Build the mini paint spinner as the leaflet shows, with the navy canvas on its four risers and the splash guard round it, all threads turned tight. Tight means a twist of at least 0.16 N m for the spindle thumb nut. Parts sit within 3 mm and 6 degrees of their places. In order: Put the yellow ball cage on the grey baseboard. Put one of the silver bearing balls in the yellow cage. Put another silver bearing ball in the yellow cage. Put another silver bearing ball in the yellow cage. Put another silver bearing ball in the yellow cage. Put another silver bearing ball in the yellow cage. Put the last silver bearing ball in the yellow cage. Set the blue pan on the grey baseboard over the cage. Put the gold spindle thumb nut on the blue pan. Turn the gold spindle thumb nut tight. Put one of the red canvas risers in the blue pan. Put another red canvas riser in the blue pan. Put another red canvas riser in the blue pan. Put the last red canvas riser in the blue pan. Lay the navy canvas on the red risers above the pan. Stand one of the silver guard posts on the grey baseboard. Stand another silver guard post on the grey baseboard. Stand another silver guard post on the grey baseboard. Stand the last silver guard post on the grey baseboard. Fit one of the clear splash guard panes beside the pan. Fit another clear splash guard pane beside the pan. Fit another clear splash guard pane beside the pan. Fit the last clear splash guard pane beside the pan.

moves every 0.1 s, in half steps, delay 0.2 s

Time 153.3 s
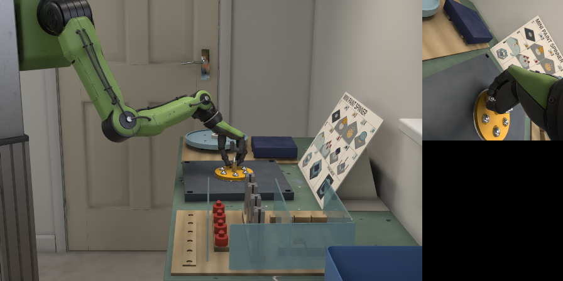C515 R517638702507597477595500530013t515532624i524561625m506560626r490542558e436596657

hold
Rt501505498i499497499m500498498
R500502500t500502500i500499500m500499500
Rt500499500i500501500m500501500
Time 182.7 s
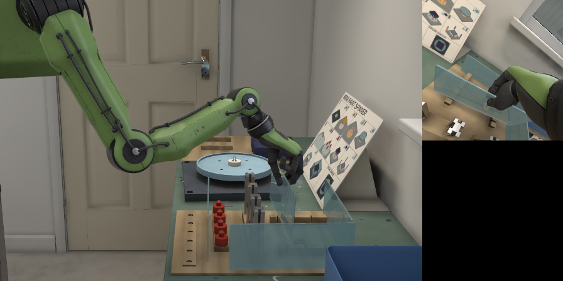C515 R545612586500600500600500500000t515539624i524553626m507554625r490542556e457586554

R499456501e500458500
R499458499e500458500
R500456500e500458500
R500458500e500458500
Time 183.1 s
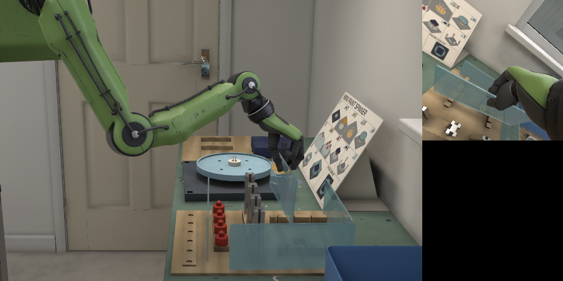C515 R544603586499600500600501500000t515539624i524553626m507554625r490542556e457576554

R500458500e500458500
R500458500e500458500
R500462500e500460500
R499474501e497464500
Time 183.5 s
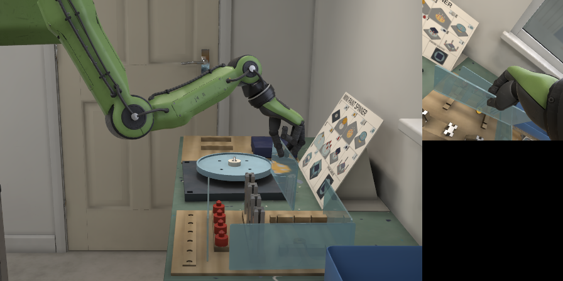C515 R545593586500600500600500500000t515539624i524553626m507554625r490542556e457567554

R499488501e497480500
hold
R500498500
hold
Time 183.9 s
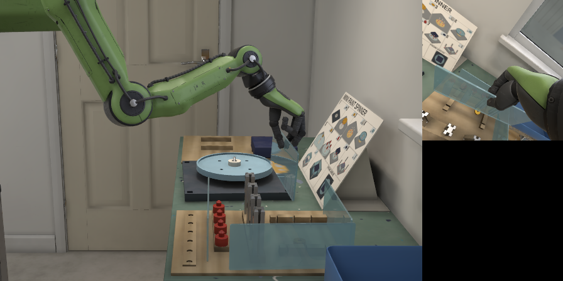C515 R544589586499600500600501500000t515539624i524553626m507554625r490542556e457560554

hold
R515498492500504500500
R532498485500506497500
R551498476500508497500
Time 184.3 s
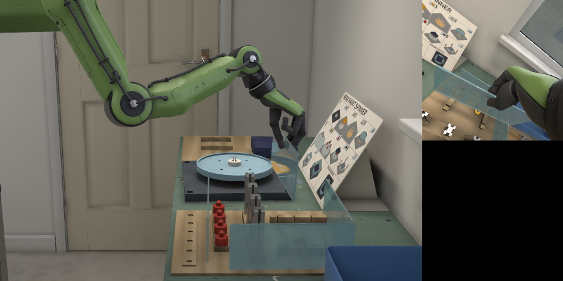C515 R545589586499600500600501500000t515539624i524553626m507554625r490542556e457560554

R566498468500512497500
R569498466500512494500
R564498467500510494500
R550498475
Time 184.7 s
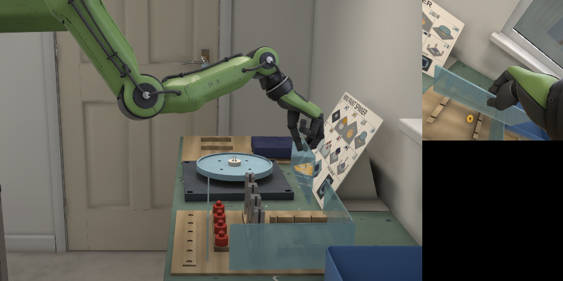C515 R555589582501600500600499493000t515539624i524553626m507554625r490542556e464556553

R534496481500504497500
R515496490
R504496496
hold
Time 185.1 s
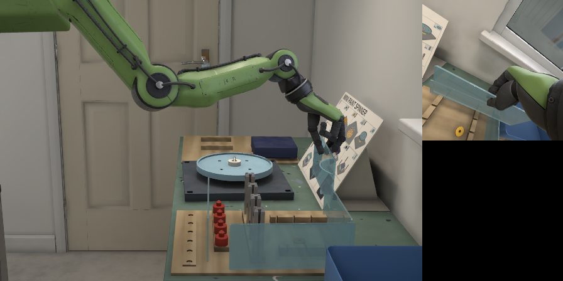C515 R567589576504600500599496488000t515539624i524553626m507554625r490542556e471551554

hold
R497498500500500500500 B500500501
B500500509
B500500522
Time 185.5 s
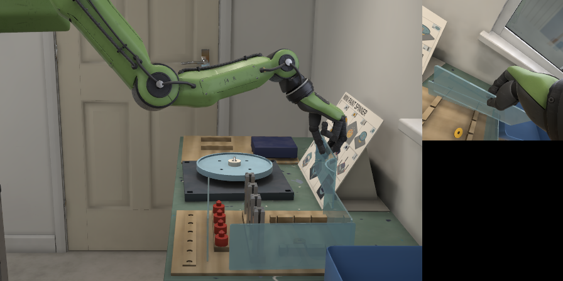C515 R567589576504600500599496488000t515539624i524553626m507554625r490542556e471551553

R500498503 B500500528
Rt503513496r500501500 B500500520
hold
hold
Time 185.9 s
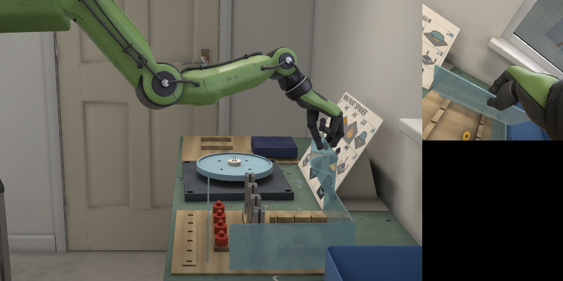C515 R567589585504600500600496493000t515539624i524553626m507555625r490542556e473551558

R499498496 B500500500
R500500494501502499500
R500500494500502497500
R499500496
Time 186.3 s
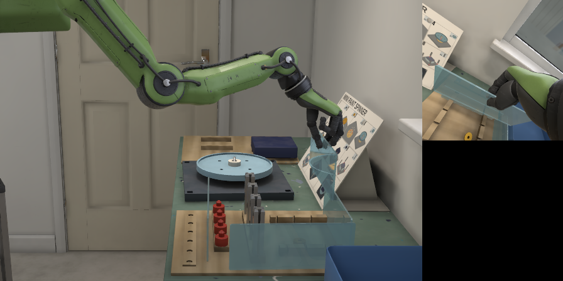C515 R567589587504600501600496494000t515539625i524553626m507555625r490543556e473551559

hold
hold
hold
hold
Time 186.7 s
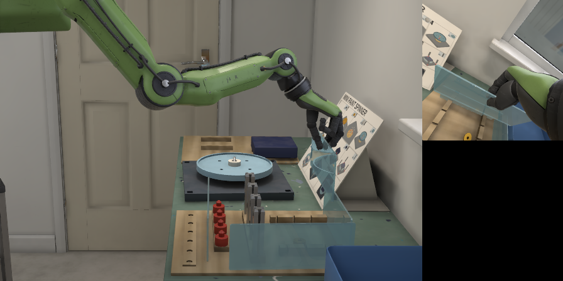C515 R567589586505600500600495493000t515539625i524553626m507555625r490543556e473551558

R499504501e500508500
R499518501e500522500
R500534500e500536500
R500546500e500542500
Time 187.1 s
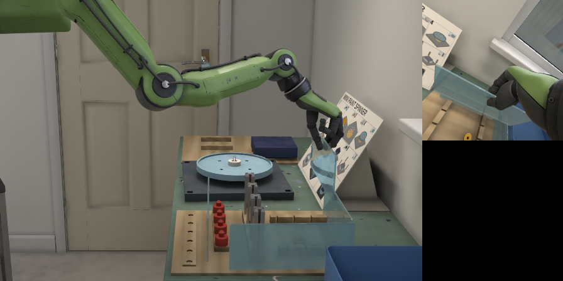C515 R567590586505600500600495493000t515539625i524553626m507555625r490543556e473552558

R501554501e499544501
R500552503e499544501
R499542501e500544500
R499540501e499544499
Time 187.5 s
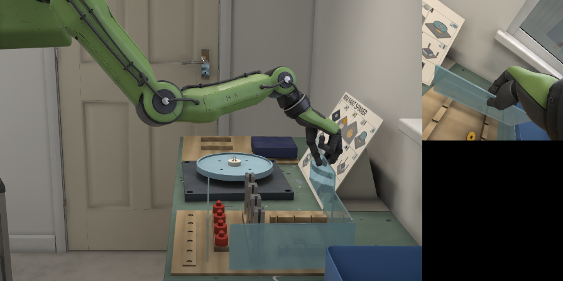C515 R567601586505600501600495493000t515539625i524553626m507555625r490543556e473560558

R500542500e500544500
R500544500e500544500
R500544500e499544499
R499542501e499544499
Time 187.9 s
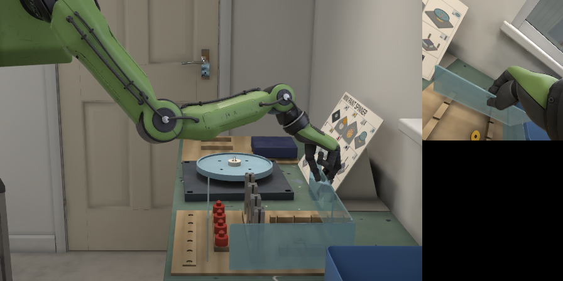C515 R567610586505600501600495493000t515539625i524553626m507555625r490543556e473570558

R499532501e501542499
R499518501e501532499
hold
R500498500
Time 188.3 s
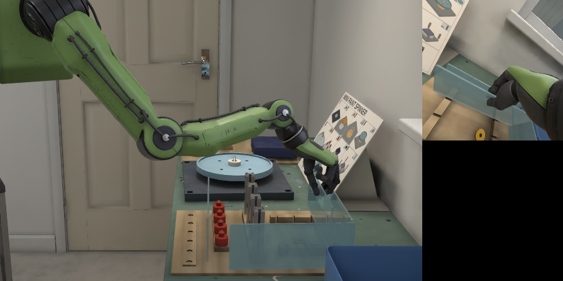C515 R567619586505600501600495493000t515539625i524553626m507555625r490543556e473580558

hold
hold
R500506503
R500510506500498500500
